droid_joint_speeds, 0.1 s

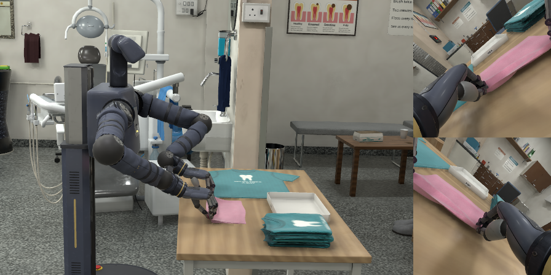R joints 40 85 -87 134 -24 -46 102, 424 -294 27, 40 5 -91, 91 10 41, 0, tips 15 39 124, 22 51 126, 4 51 125, -12 47 122, -28 49 109. L joints 75 0 -117 115 11 -103 119, 420 -80 27, 40 -4 -91, -91 8 -40, 0, tips 13 -44 124, 22 -51 126, 2 -50 125, -12 -47 122, -28 -49 109. Torso joints 556. Base. Camera 377 -2135 705, 1 98 -21, 100 -1 3

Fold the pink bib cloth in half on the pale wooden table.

[0.00, 0.00, 0.00, 0.00, 0.00, 0.00, 0.00, 1.00, -0.023, -0.117, 0.072, 0.019, 0.093, 0.054, -0.001, 0.061, 0.022, -0.010, 0.051, 0.000, -0.011, 0.043, 0.010, -0.02, -0.02, -0.01, -0.01, -0.01, -0.01, 0.01, 1.00, -0.021, 0.117, 0.077, 0.014, -0.101, 0.052, -0.004, -0.056, 0.028, -0.010, -0.053, 0.010, -0.011, -0.048, 0.010, 0.000, 0.000, 0.000, 0.00]
